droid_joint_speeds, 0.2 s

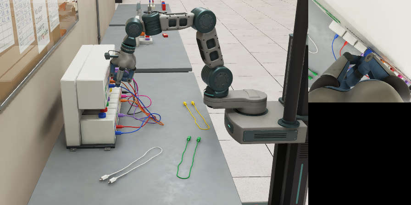R joints -1 -11 10 91 11 62 97, 661 60 222, 29 -3 -96, -10 -100 0, 0, tips 0 8 149, -23 0 93, 0 23 157, 16 0 121. Torso joints 575. Base. Camera 565 1698 789, -3 -93 -37, -100 4 -1

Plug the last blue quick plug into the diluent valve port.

[0.00, -0.02, -0.11, 0.14, 0.00, -0.03, 0.02, 1.00, 0.000, 0.000, 0.000, 0.000, 0.000, 0.000, 0.000, 0.000, 0.000, 0.000, 0.000, 0.000, 0.000, 0.000, 0.000, 0.00]
